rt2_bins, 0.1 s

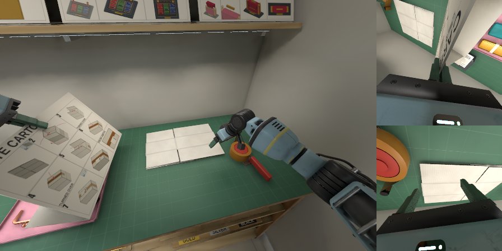R 633 -194 115, 33 24 -91, -49 87 5, 100. L 519 456 340, 42 -43 -80, -7 86 -50, 3. Base. Camera 137 -5 624, 78 -4 -62, -6 -100 0

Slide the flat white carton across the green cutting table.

0 134 143 130 133 115 132 24 128 128 128 128 128 128 255 128 128 128
